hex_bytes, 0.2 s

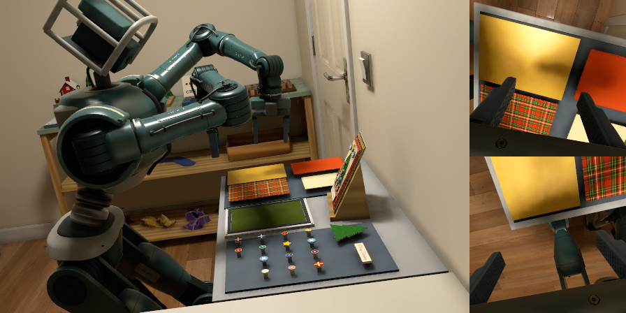R -119 421 1457, -2 100 1, 0 1 -100, 110. L 43 420 1456, -12 99 0, 99 12 -1, 75. Base. Camera 535, -4 30 95, 99 15 0

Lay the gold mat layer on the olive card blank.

8028018808008008005D180180E87F800800800517800800800
